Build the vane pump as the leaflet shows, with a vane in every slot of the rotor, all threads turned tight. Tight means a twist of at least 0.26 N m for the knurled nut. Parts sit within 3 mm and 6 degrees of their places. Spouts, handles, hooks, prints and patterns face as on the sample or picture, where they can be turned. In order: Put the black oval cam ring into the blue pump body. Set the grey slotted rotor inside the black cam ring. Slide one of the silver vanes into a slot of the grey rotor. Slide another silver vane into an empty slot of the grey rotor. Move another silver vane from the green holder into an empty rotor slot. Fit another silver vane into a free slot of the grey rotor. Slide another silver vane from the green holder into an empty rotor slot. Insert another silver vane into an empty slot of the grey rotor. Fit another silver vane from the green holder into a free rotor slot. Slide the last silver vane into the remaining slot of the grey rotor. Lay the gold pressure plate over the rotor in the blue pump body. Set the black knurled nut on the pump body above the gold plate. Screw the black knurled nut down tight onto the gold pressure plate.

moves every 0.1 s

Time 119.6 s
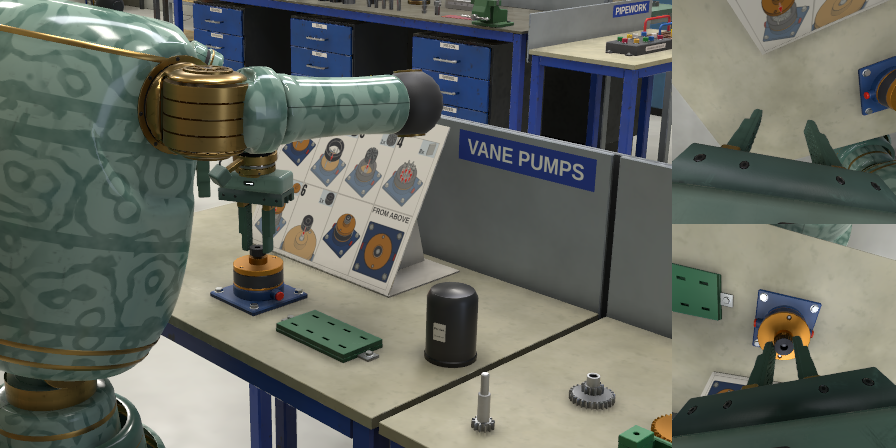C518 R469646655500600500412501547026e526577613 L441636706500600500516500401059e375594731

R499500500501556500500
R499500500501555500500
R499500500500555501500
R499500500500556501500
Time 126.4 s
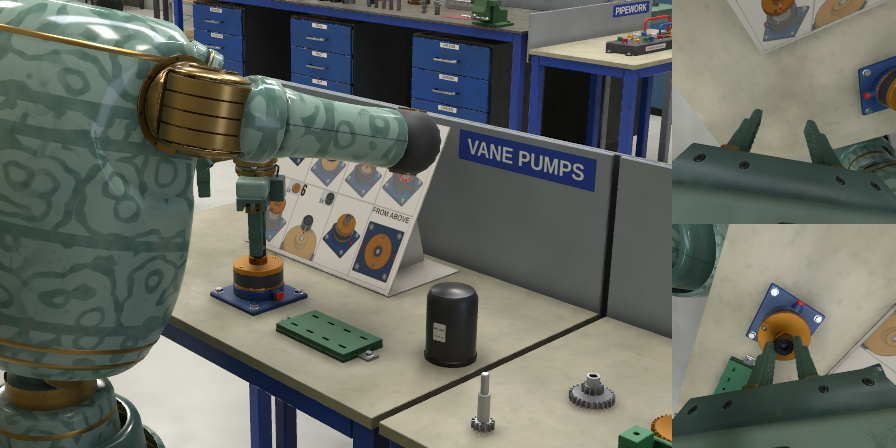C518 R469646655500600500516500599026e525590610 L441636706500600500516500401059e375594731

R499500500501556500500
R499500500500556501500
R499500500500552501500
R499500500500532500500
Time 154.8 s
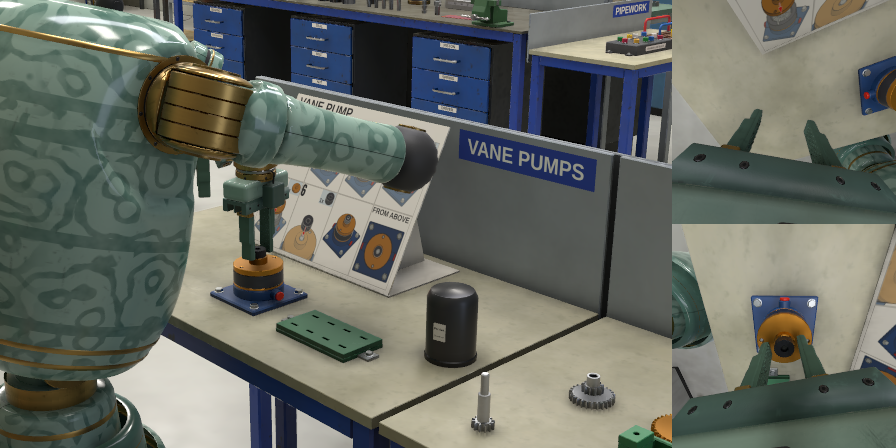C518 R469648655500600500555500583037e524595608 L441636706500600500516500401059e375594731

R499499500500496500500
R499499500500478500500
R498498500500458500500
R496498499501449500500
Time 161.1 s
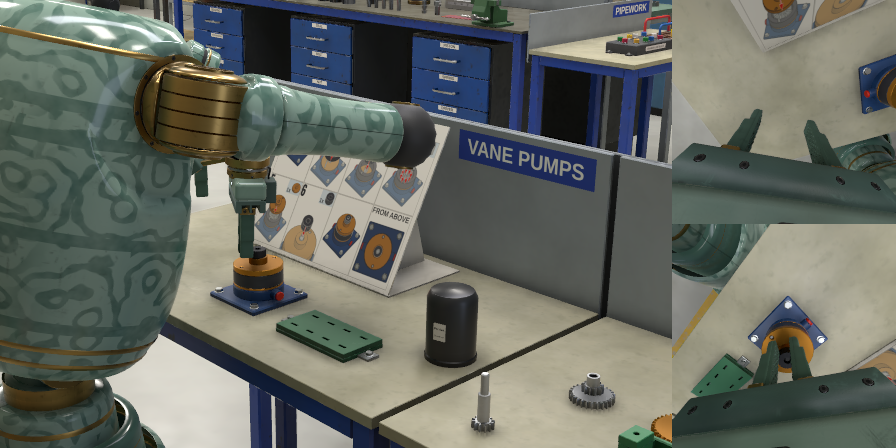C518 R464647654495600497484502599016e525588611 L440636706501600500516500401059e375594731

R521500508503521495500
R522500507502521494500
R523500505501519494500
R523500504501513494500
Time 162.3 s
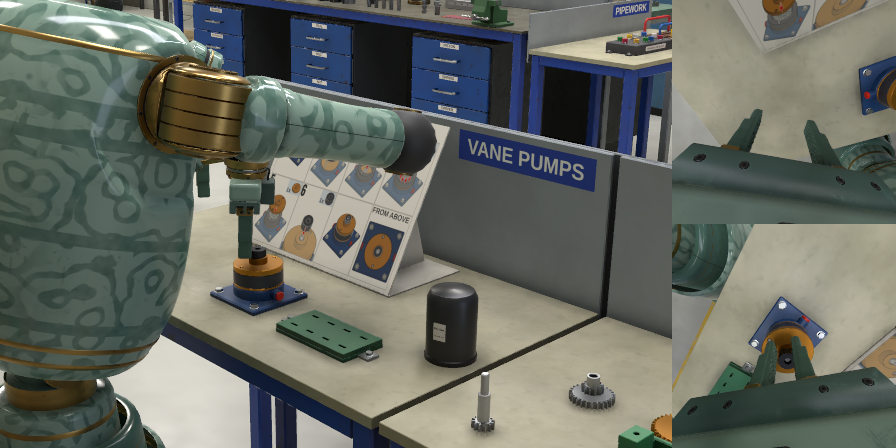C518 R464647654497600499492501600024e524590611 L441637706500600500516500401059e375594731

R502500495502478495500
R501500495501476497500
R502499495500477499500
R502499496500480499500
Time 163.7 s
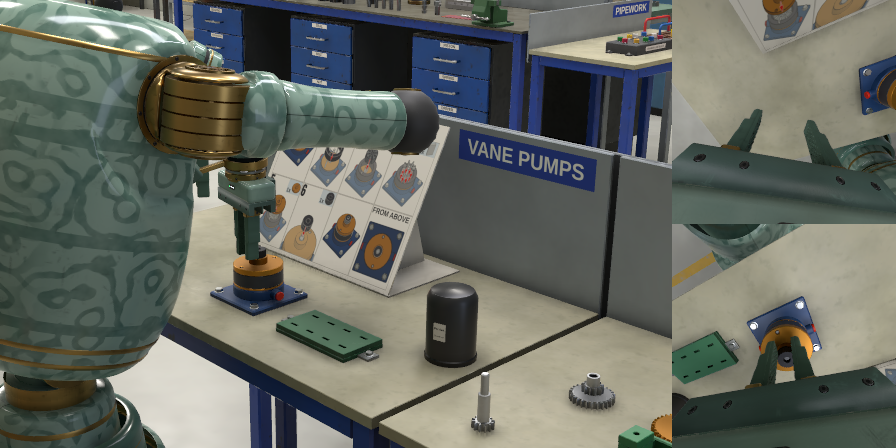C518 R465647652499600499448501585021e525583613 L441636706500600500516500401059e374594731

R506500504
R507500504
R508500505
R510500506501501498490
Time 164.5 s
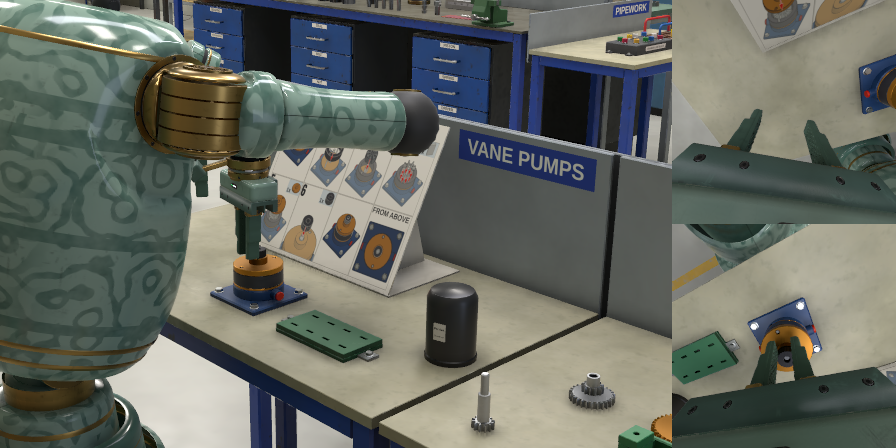C518 R465647652497600497447501585020e525584612 L440636705500600500516500401059e374594731

R516500510
hold
hold
R517500512503504495500
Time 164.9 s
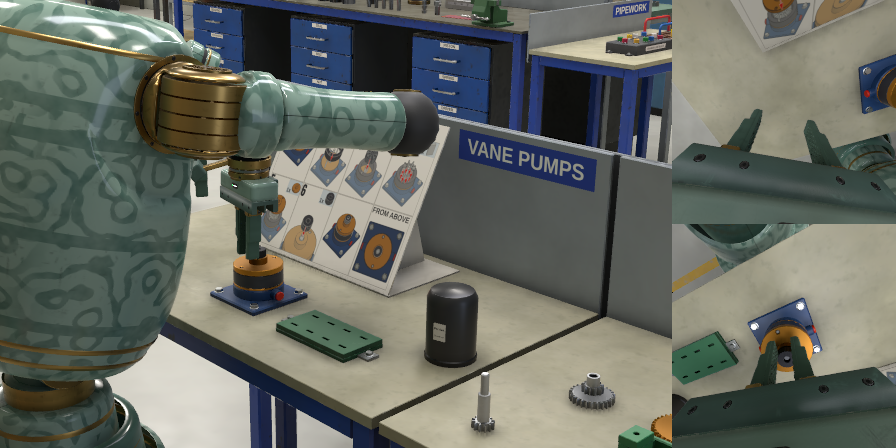C518 R465647652497600497447501585020e525584612 L440636705500600500516500401059e374594731

R518500513503507495500
R518500513503512495500
R518500512503515495500
R519500512503517495500
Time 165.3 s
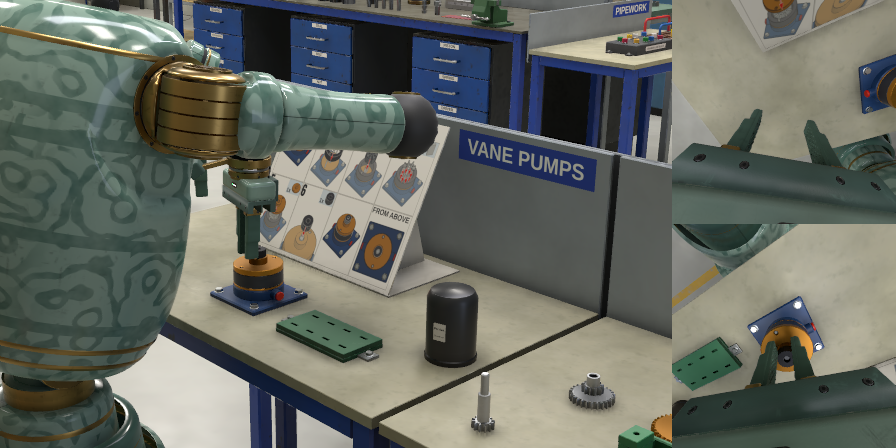C518 R465647653496600496457502590020e525585612 L440636705500600500516500401059e374594731

R519500511503518495500
R520500510504513495500
hold
R521500509503504494500
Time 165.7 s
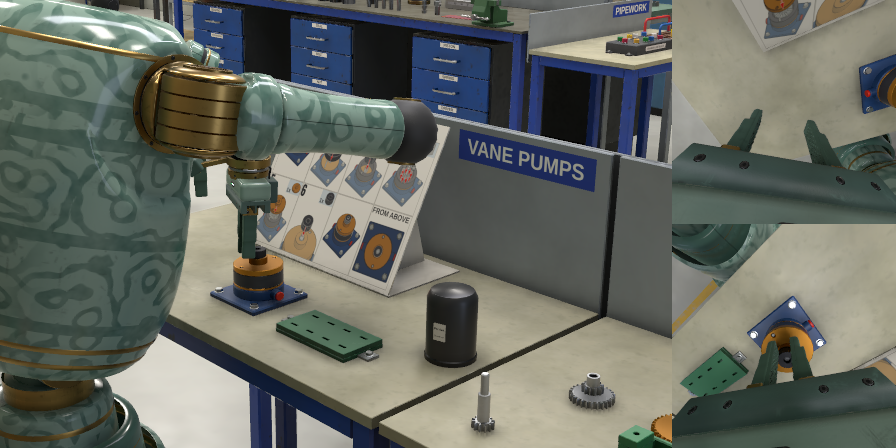C518 R465647653495600497469501595018e525587611 L440636706501600500516500401059e374594731

hold
hold
R519500508503506494500
R516500507503508494500
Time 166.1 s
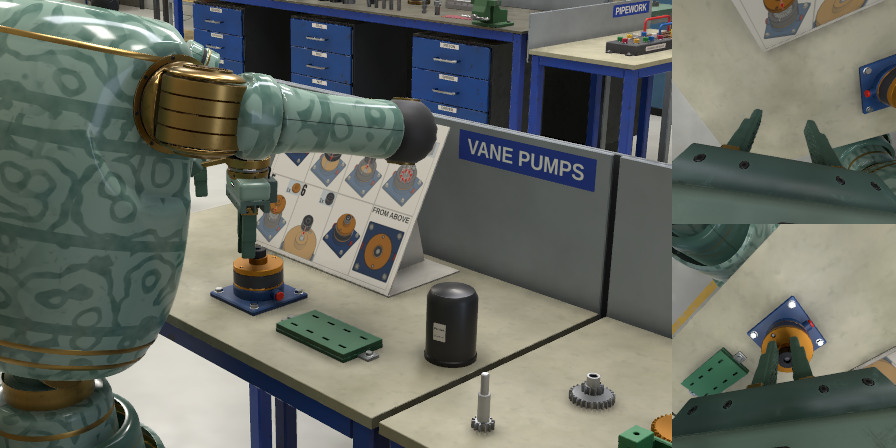C518 R465647653496600497471501596018e525587611 L440636706501600500516500401059e374594731

R512500506502509495500
R508500504502509496500
R503500503502509496500
R499499501501507496500
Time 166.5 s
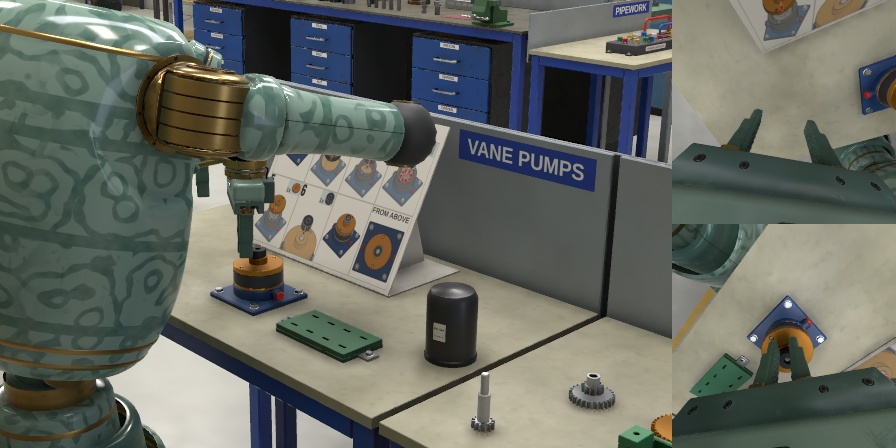C518 R464647654498600499481501598014e524588612 L441636706500600500516500401059e375594731

R496495500501505497500
R493491499
R493493499
hold
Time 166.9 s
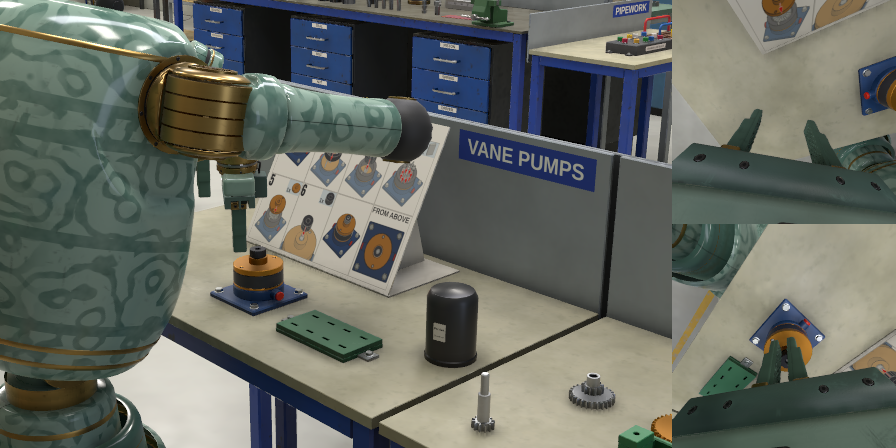C518 R462645654500600500486500599011e522587615 L441636706500600500516500401059e375594731

hold
hold
R498491498500500500540
R498482497500500500540
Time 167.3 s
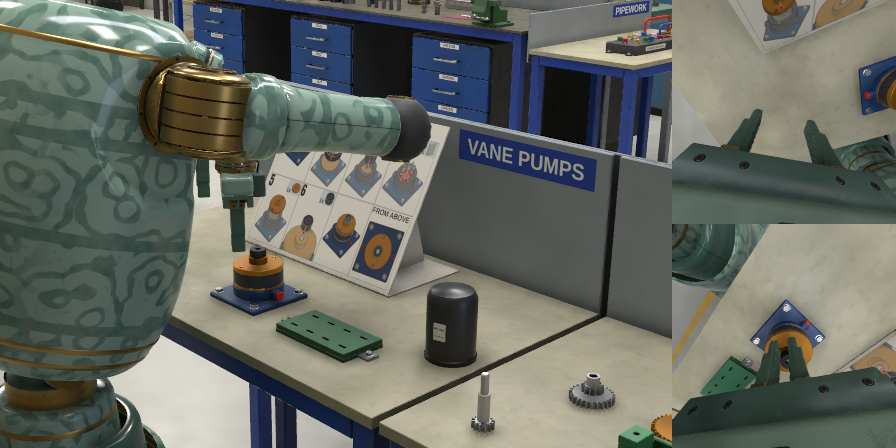C518 R461643653500600500486500599028e522586615 L441637706500600500516500401059e374594731

R500475492500500500532
R504471487
R508471483
R510473481
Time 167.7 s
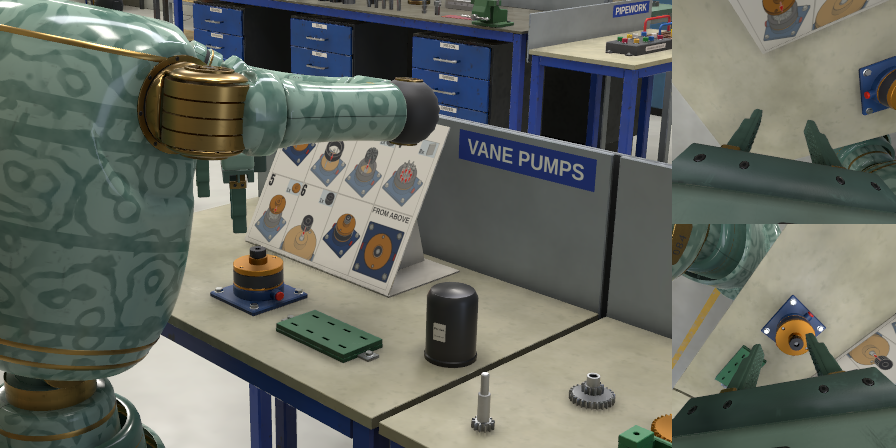C518 R463632648500600500486500599060e525579613 L441636706500600500516500401059e374594731

R509479484
R507485488
R504492494
R501497498500500500500
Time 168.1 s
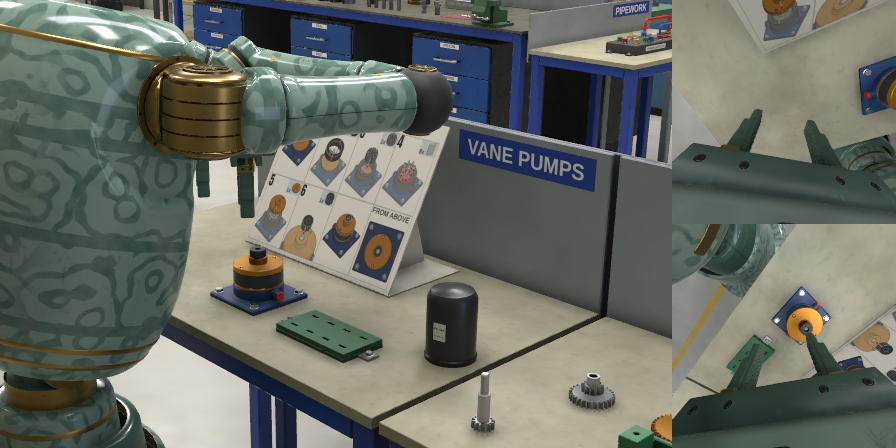C518 R466625643500600500486500599060e529575608 L441636706500600500516500401059e374594731

hold
hold
hold
hold
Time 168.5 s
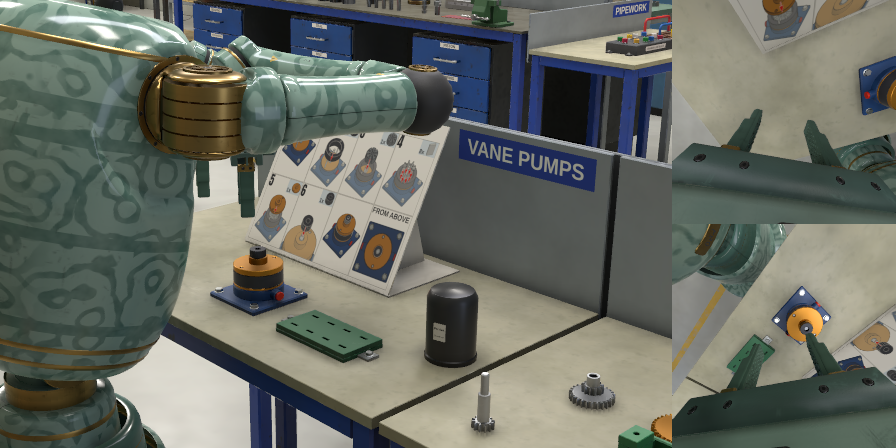C518 R466625643500600500486500599060e529575608 L441636706500600500516500401059e374594731

hold
hold
hold
hold
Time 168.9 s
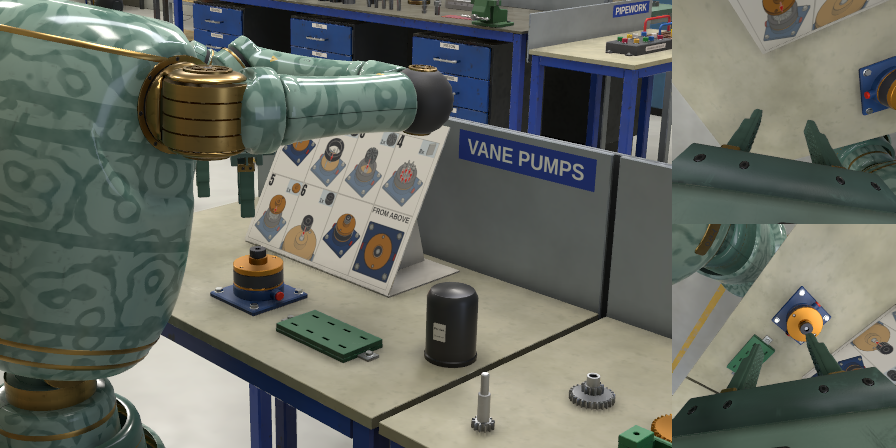C518 R466625643500600500486500599060e529575608 L441636706500600500516500401059e374594731

done
